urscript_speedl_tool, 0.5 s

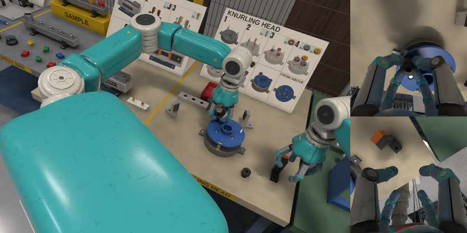R 392 546 373, 0 100 -1, -32 -1 -95, 50, tips 0 -32 123, 32 0 123, 0 31 123, -32 0 123. L 224 590 594, 1 100 0, 83 -1 55, 21, tips 0 17 123, 17 0 123, 0 -17 123, -17 0 123. Base. Camera 681, 9 72 69, 99 -13 0

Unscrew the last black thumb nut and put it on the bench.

speedl(in_tool([0.000, 0.000, 0.000, 0.00, 0.00, 0.00]), a=5) # right
rq_move(153) # right
set_thumb([0.000, 0.000, 0.000]) # right
set_index([0.000, 0.000, 0.000]) # right
set_middle([0.000, 0.000, 0.000]) # right
set_ring([0.000, 0.000, 0.000]) # right
speedl(in_tool([0.000, 0.000, -0.001, 0.01, 0.01, -2.24]), a=5) # left
rq_move(243) # left
set_thumb([0.000, 0.000, 0.000]) # left
set_index([0.000, 0.000, 0.000]) # left
set_middle([0.000, 0.000, 0.000]) # left
set_ring([0.000, 0.000, 0.000]) # left
set_base([0.000, 0.000, 0.000])
